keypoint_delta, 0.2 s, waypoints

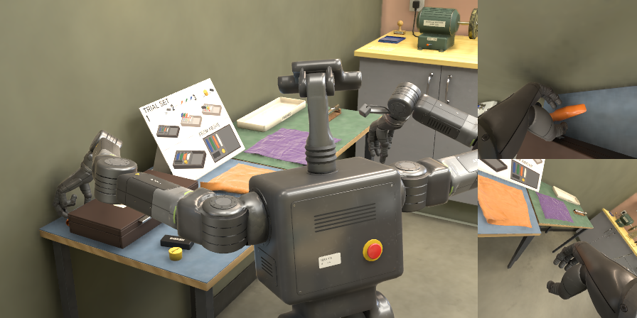R 384 706 1754, 0 100 0, -21 0 98, 36, tips 15 21 125, 21 72 125, 4 73 125, -12 73 122, -27 75 109. L -486 837 1691, 0 99 -14, 100 0 3, 37, tips 15 -21 124, 23 -73 125, 6 -73 125, -10 -40 66, -21 -39 60. Base. Camera 862, -1 37 93, 100 2 0

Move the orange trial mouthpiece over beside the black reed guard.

R500500500t500500500i500499500r500500500l500500500 L500506500504500500495500500t500499500i500501500m500501500r500500500l500500500 B500500500
